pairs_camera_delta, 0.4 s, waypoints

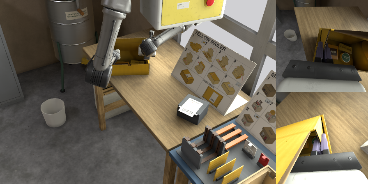R 48 -225 1701, -3 3 100, 100 5 3, 2. L -153 -217 1692, -7 -17 98, 99 -10 6, 2. Base. Camera 1059, 1 -76 -65

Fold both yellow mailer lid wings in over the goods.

R: position x=+3 y=+13 z=+3 rotation rx=+6.3 ry=+0.3 rz=-1.8 grip=-2 | L: position x=-2 y=+13 z=+4 rotation rx=+6.0 ry=+0.5 rz=+2.5 grip=-2 | base forward=+0 left=+0 turn_left=+0.0
